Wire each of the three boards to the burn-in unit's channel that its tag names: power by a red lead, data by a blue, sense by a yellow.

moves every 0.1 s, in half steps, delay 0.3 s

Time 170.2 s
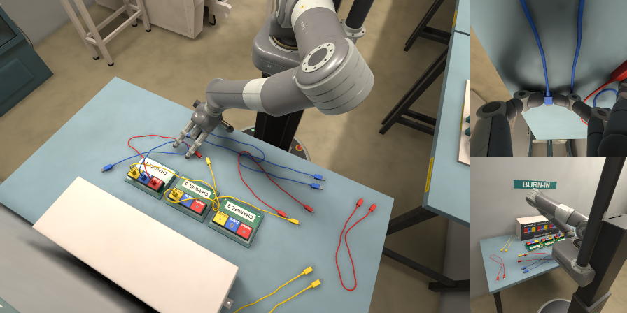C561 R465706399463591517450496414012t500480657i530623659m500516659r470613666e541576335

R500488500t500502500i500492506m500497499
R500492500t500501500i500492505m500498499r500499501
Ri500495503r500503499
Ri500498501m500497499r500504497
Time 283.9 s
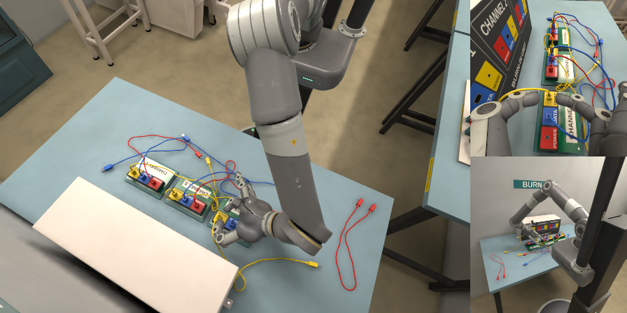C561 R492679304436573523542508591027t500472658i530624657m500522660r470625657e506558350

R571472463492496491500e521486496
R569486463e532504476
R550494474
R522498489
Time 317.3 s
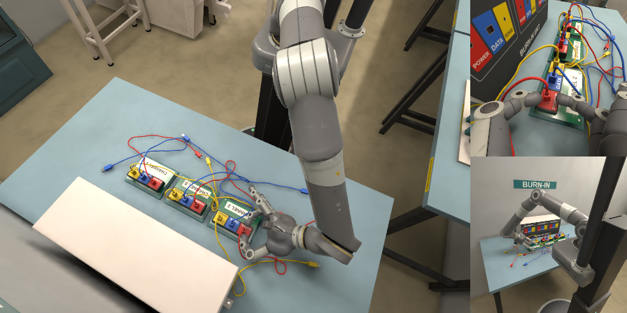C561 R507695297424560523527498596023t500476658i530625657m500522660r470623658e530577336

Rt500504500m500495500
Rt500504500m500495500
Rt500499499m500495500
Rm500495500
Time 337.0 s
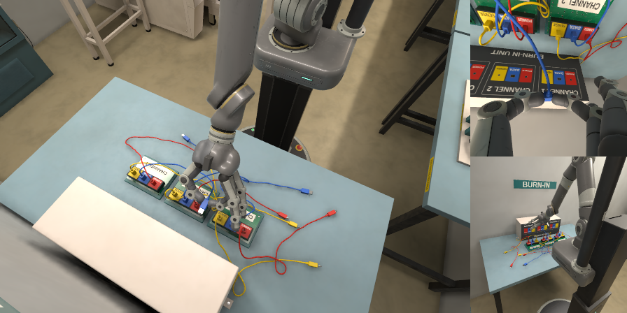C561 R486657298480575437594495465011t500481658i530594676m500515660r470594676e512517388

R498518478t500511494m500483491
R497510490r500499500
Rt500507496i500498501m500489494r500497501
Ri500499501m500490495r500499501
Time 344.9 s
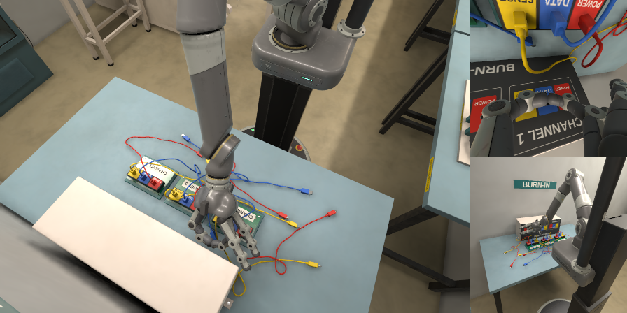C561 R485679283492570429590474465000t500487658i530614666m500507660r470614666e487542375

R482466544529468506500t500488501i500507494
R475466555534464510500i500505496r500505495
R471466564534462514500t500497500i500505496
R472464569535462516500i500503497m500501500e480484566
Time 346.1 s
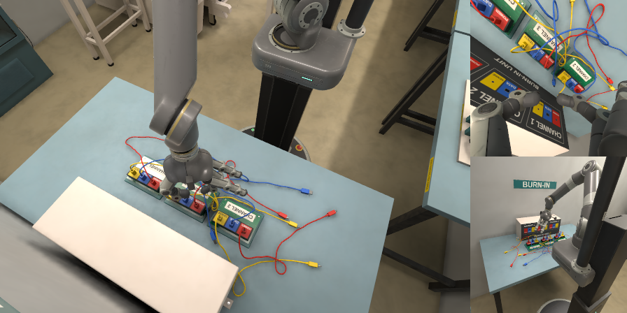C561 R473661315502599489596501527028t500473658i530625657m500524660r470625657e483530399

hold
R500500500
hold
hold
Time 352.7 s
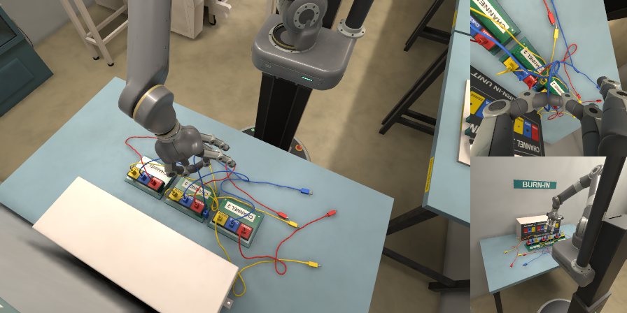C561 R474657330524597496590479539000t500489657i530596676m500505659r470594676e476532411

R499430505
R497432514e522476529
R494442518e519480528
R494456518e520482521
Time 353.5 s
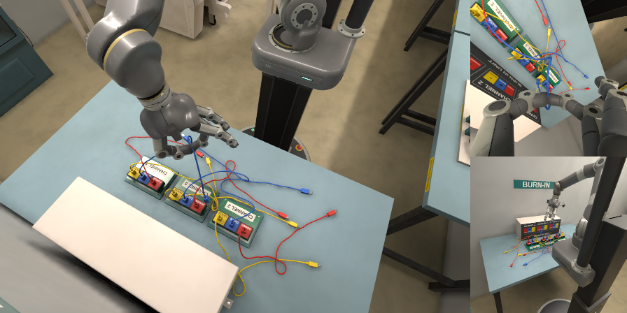C561 R474630331524597496590480539000t500489657i530595676m500505659r470594676e487521419

hold
hold
hold
hold
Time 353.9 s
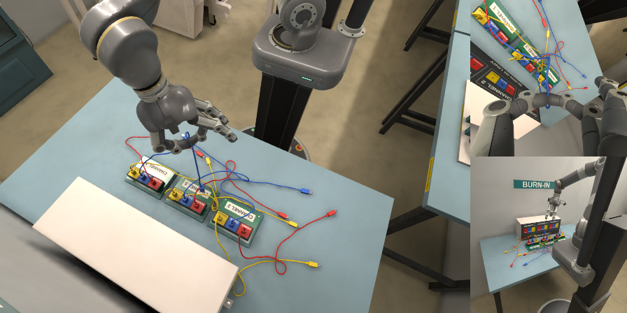C561 R474628332524597496590479539000t500489657i530595676m500505659r470594676e488521420

hold
hold
hold
hold
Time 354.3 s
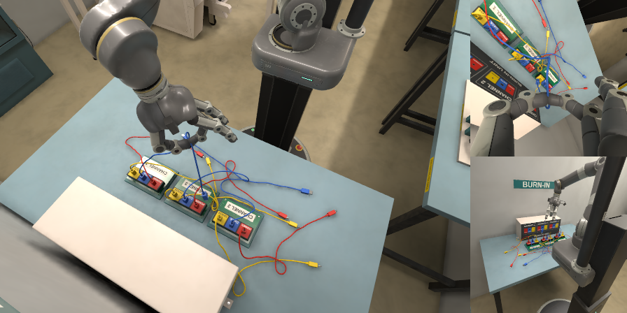C561 R474628332524597496590479539000t500489657i530595676m500505659r470594676e488521420

hold
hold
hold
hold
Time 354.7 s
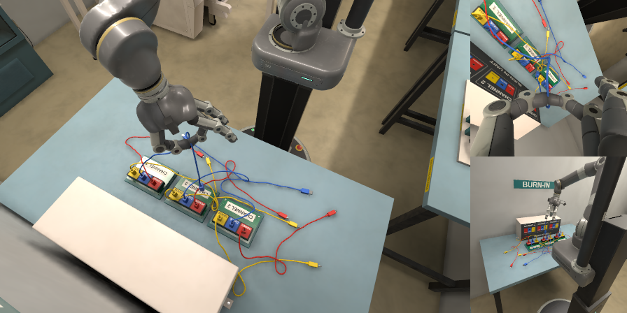C561 R474628332524597496590479539000t500489657i530595676m500505659r470594676e488521420

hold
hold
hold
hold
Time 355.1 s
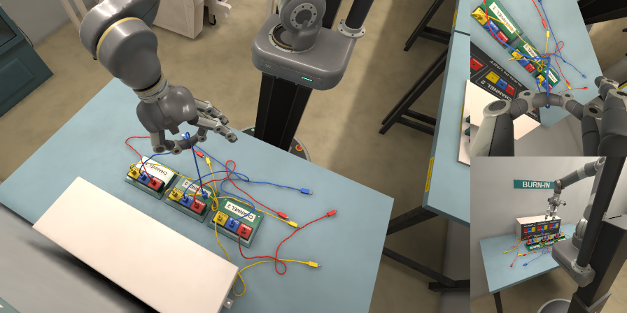C561 R474628332524597496590479539000t500489657i530595676m500505659r470594676e488521420

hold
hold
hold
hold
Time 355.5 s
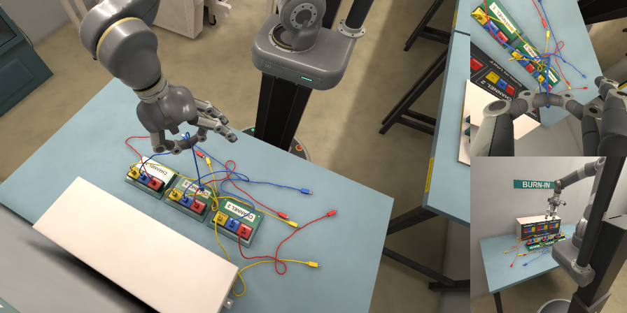C561 R474628332524597496590479539000t500489657i530595676m500505659r470594676e488521420

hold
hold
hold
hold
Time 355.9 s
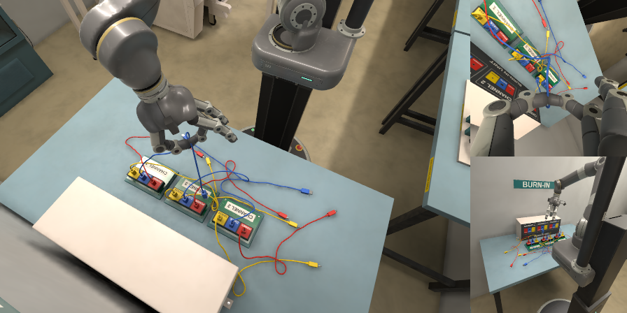C561 R474628332524597496590479539000t500489657i530595676m500505659r470594676e488521420

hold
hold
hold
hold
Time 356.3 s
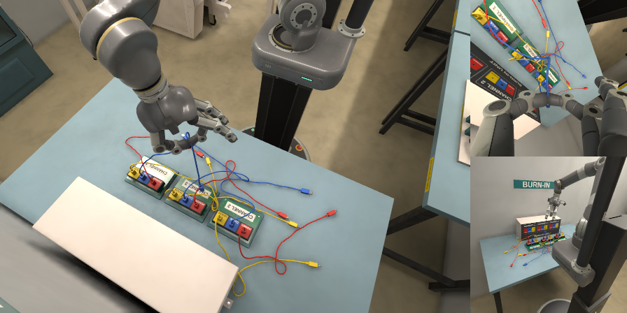C561 R474628332524597496590479539000t500489657i530595676m500505659r470594676e488521420

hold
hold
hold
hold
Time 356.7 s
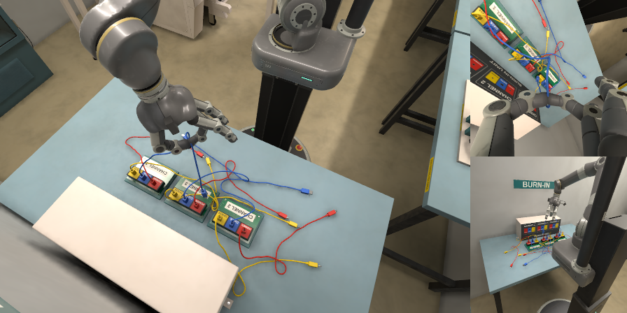C561 R474628332524597496590479539000t500489657i530595676m500505659r470594676e488521420

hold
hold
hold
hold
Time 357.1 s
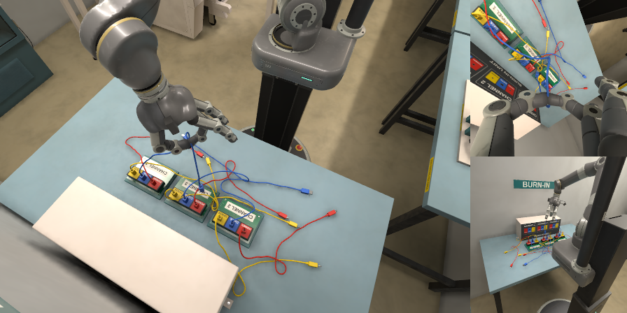C561 R474628332524597496590479539000t500489657i530595676m500505659r470594676e488521420

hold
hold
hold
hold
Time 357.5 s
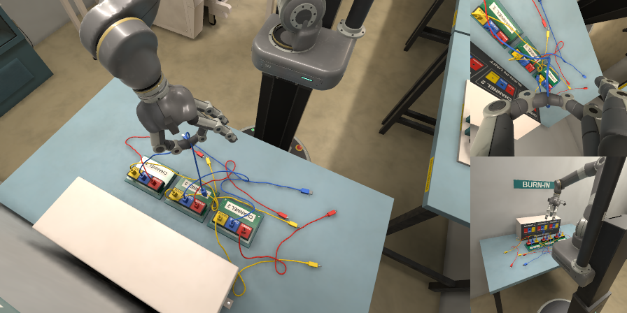C561 R474628332524597496590479539000t500489657i530595676m500505659r470594676e488521420

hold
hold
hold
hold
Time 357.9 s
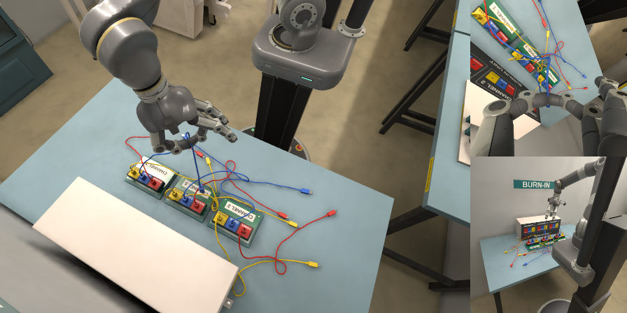C561 R474628332524597496590479539000t500489657i530595676m500505659r470594676e488521420

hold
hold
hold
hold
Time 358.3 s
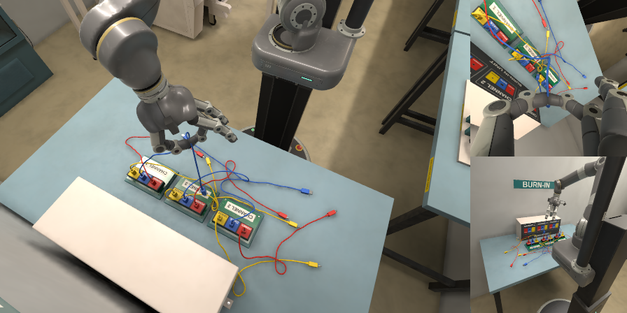C561 R474628332524597496590479539000t500489657i530595676m500505659r470594676e488521420

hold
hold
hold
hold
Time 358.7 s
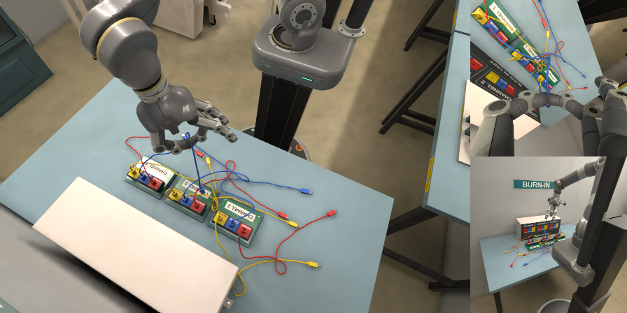C561 R474628332524597496590479539000t500489657i530595676m500505659r470594676e488521420

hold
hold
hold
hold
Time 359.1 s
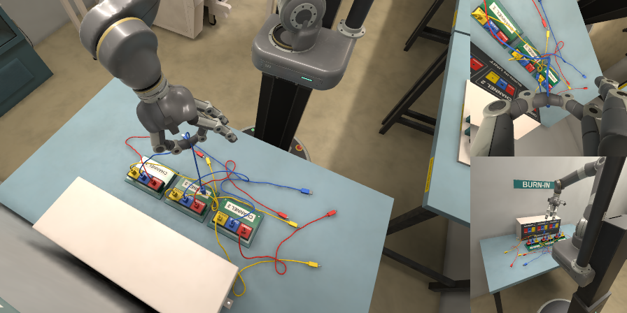C561 R474628332524597496590479539000t500489657i530595676m500505659r470594676e488521420

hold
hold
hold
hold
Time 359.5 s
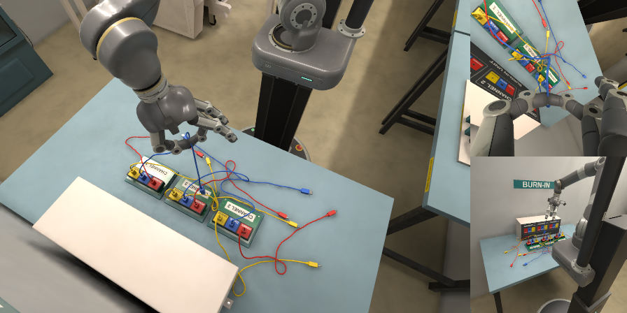C561 R474628332524597496590479539000t500489657i530595676m500505659r470594676e488521420

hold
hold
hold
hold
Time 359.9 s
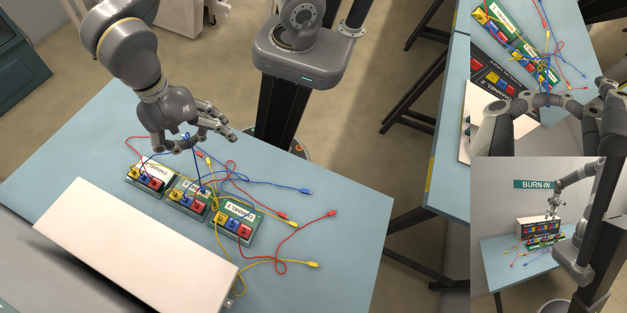C561 R474628332524597496590479539000t500489657i530595676m500505659r470594676e488521420

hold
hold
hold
R501498502
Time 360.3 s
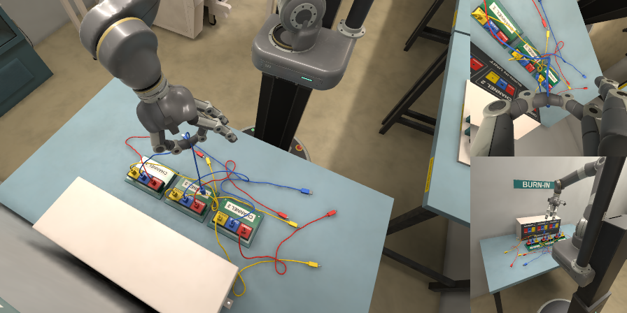C561 R474628332524597496590479539000t500489657i530595676m500505659r470594676e488521420

R499494514499502503500
R498490532499502505500
R496498554498506508500
R493514572499510510500
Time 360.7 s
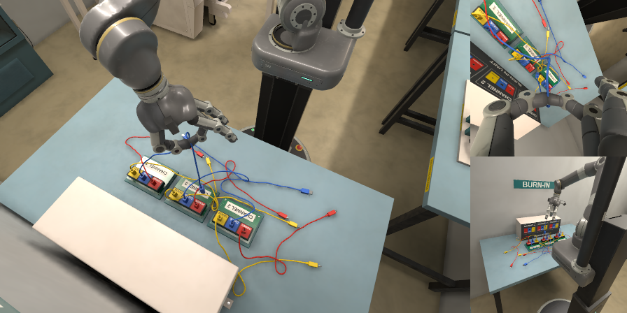C561 R474628332524597496590479539000t500489657i530595676m500505659r470594676e489520421

R492524580501512509500
R492526582503514505500
R492528582504516502500
R492528582503516501500
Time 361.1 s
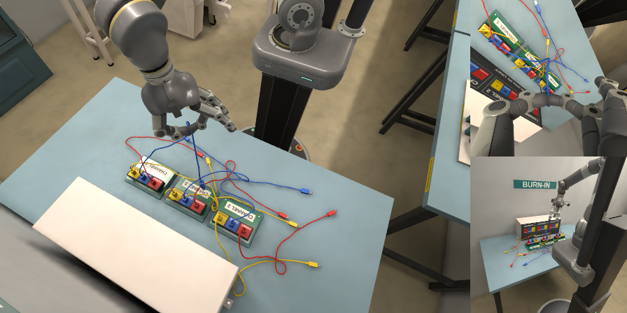C561 R472629345517598494593486533000t500489657i530595676m500505659r470594676e499513429

R492528582503518498500
R492528582503520498500
R491528581500522500500
R492530580498524501500
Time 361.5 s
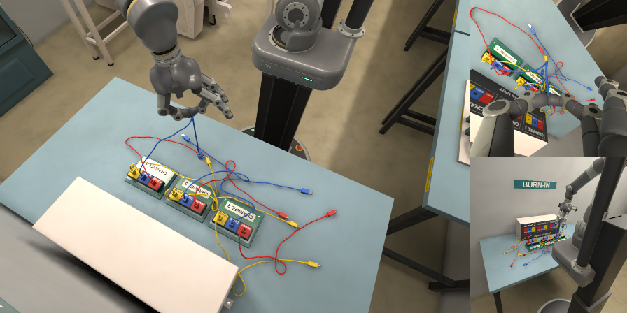C561 R470635364515599493597487521000t500489657i530595676m500505659r470594676e507510435

R493532577497526502500
R494534571495526503500
R495534557493526500500
R496532540492522498500
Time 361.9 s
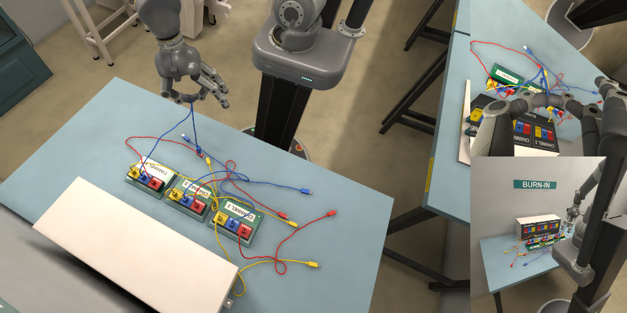C561 R468643383513599489599487501000t500489657i530595676m500505659r470594676e514508439

R496528521495512499500
R497524507
R498524501
R495526503
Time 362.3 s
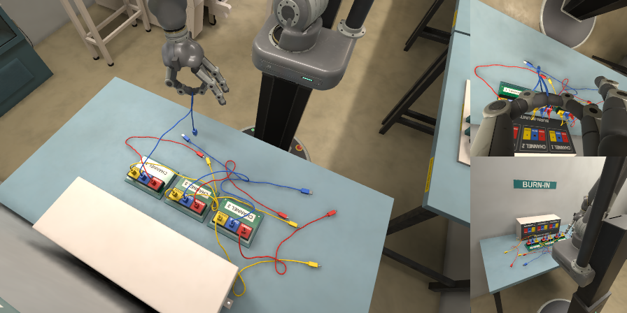C561 R467650393511598481598486487000t500489657i530595676m500505659r470594676e512509445

R486532508
R478536511
R472538512
R469538514
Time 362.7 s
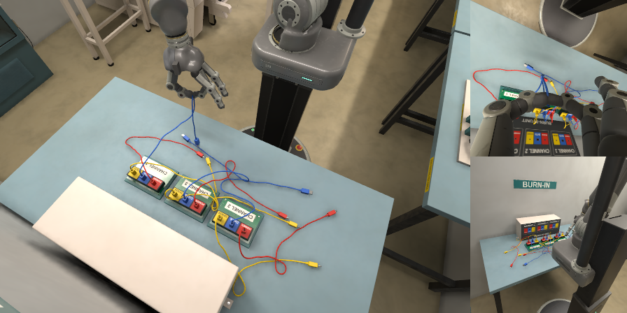C561 R466656394512598481598486487000t500489657i530595676m500505659r470594676e505512447

R468538517
R468536520
R466536521
R465534519
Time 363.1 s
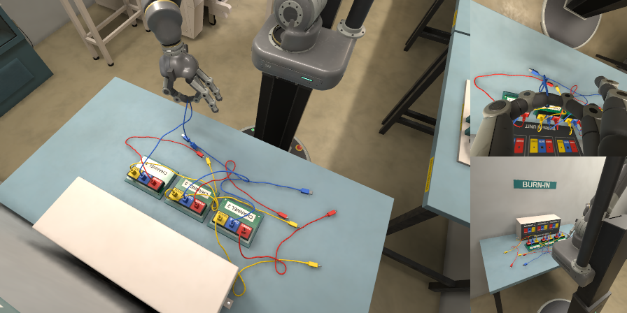C561 R460664396512598481598486487000t500489657i530595676m500505659r470594676e494518450

R464534517
R467532515
R480520510
hold
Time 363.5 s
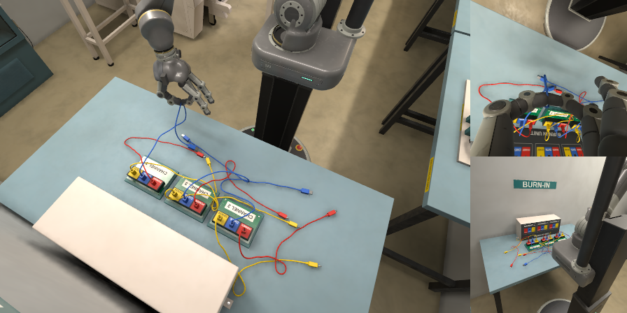C561 R452672401512598481598486487000t500489657i530595676m500505659r470594676e486525452

hold
hold
hold
R485514509
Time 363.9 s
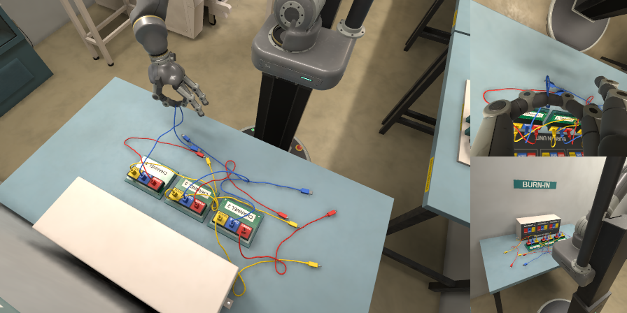C561 R449676402512598481598486487000t500489657i530595676m500505659r470594676e483527453

R470530516
R465536519
R463536520
R467534518
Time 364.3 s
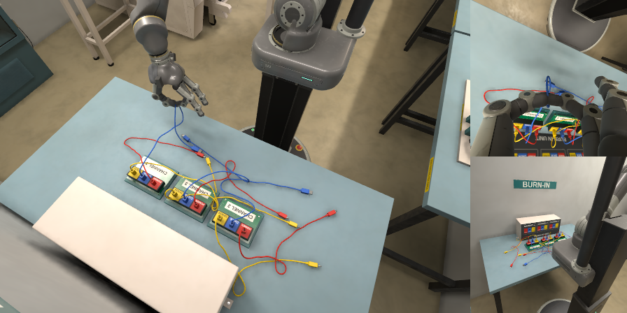C561 R446678404511598482598486487000t500489657i530595676m500505659r470594676e480531454

R468536517
R467538515
R468538517
R470538516
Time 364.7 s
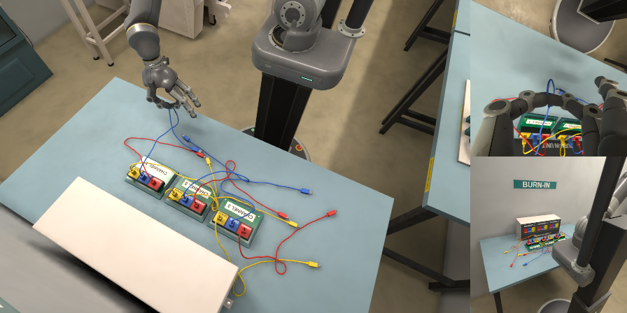C561 R438687408512598481598486487000t500489657i530595676m500505659r470594676e474538457

R470540516
R472542515
R475542513
R481538511
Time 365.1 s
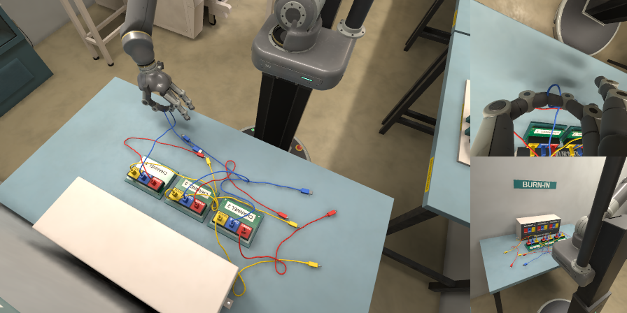C561 R432695411512598481598486487000t500489657i530595676m500505659r470594676e467547458

R486532508
R491522505
R493514504m500472479r500501500
Rt500511492i500508496m500482486r500508497
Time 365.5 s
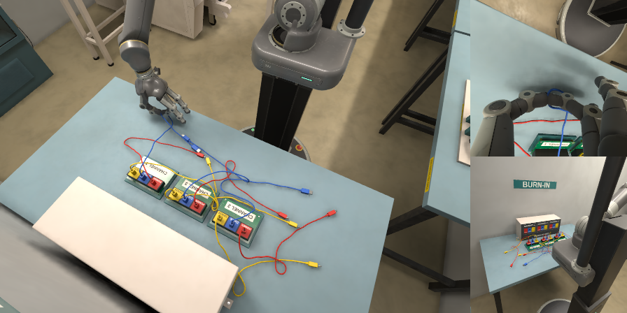C561 R426705414512598481598486487000t500489657i530595676m500505659r470594676e463555459

Rt500497499i500519490m500502497r500520489
Rt500487501i500520488m500517501r500523487
Rt500485502i500520487m500520502r500519487
Rt500485502i500514489m500519502r500514489
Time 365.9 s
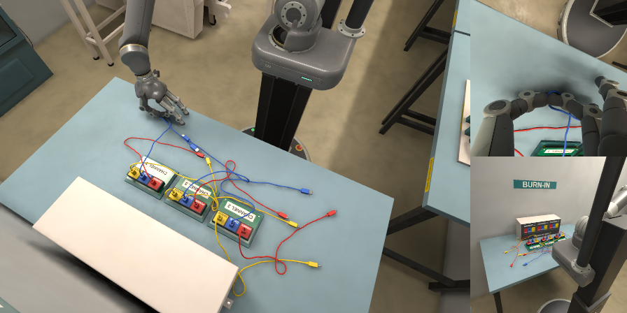C561 R425706415512598482598486487000t500488657i530598675m500505659r470599675e462557459

Rt500493501i500510492m500508501
Rt500498500m500501500
R500498500i500504496
R502480499i500502498
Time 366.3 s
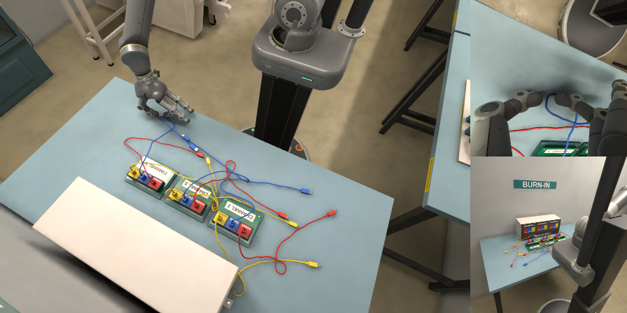C561 R425706415511598482598486487027t500474658i530622660m500525660r470621660e462557459

R507462496
R524450485i500503497
R544448476
R560454468
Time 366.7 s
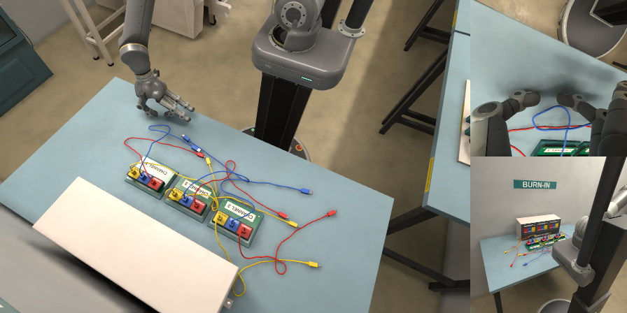C561 R426703415511598482598486487027t500474658i530623659m500524660r470624657e464553459

R569460463
R573466462
R571470464
R560476468
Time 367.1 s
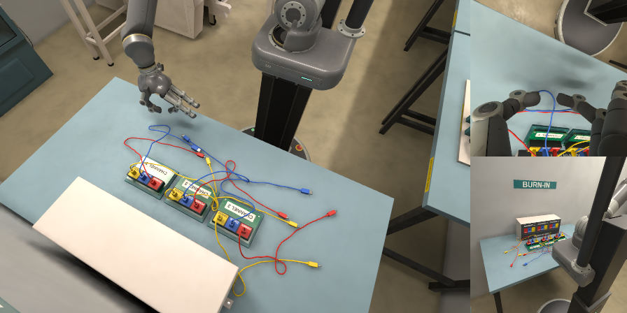C561 R438692408511598482598487487027t500474658i530623659m500524660r470624657e471541456

R548482475
R533488482
R523492488
hold
